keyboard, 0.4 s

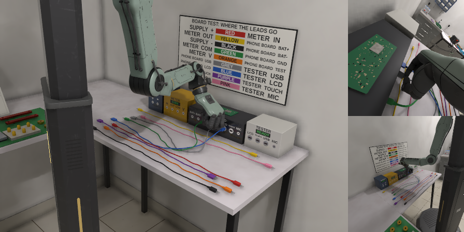R 179 604 1342, -3 100 7, 67 7 -74, 0, tips 21 45 129, 25 63 131, 8 54 76, -13 51 68. Base. Camera 643, 1 38 93, 100 -3 0

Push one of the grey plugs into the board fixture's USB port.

> d4 r1 w6
